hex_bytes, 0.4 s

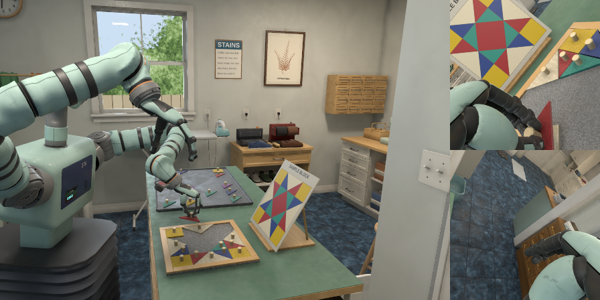R -108 160 653, 0 100 0, 91 0 -42, 81, tips 13 -10 103, 18 89 104, 3 90 105. L -111 473 1035, 5 100 -1, -99 5 -12, 6, tips 13 -30 104, 21 -47 105, 6 -50 105. Base. Camera 1447, 0 23 97, 100 -1 0

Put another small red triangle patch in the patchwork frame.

7F1805804800800800000800800800800800800800800800A209B992780A80B932F3C800800800800800800800800800800800800
